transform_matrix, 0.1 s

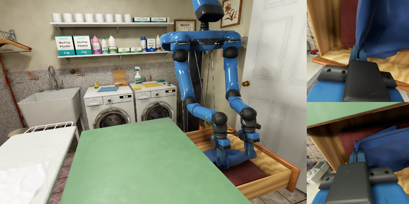R 621 -187 122, 21 1 -98, -98 -6 -21, 5. L 610 -4 122, 20 2 -98, -98 -6 -20, 8. Base. Camera 1223 -672 697, -93 19 -32, 22 98 -4
right matrix: 0.062 -0.976 0.207 0.621 -0.998 -0.060 0.013 -0.187 0.000 -0.208 -0.978 0.122; gripper: 0.005
left matrix: 0.064 -0.977 0.202 0.610 -0.998 -0.062 0.015 -0.004 -0.002 -0.203 -0.979 0.122; gripper: 0.008
base: 0.000 0.000 0.000

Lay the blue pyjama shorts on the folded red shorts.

right matrix: 0.062 -0.977 0.206 0.622 -0.998 -0.061 0.012 -0.187 0.001 -0.206 -0.979 0.121; gripper: 0.000
left matrix: 0.064 -0.977 0.202 0.611 -0.998 -0.062 0.016 -0.004 -0.003 -0.203 -0.979 0.121; gripper: 0.006
